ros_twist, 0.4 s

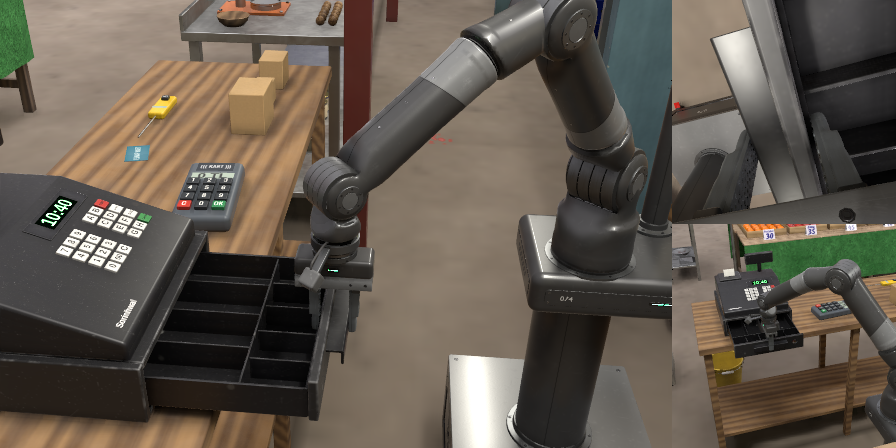R 451 -465 924, 0 -1 -100, 0 -100 1, 44. Camera 1358 -370 1620, -86 -9 -50, -10 99 0

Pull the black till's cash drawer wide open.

twist: {linear: {x: -0.002, y: 0.152, z: 0.000}, angular: {x: 0.00, y: 0.00, z: 0.00}}
gripper: {position: 0.025}
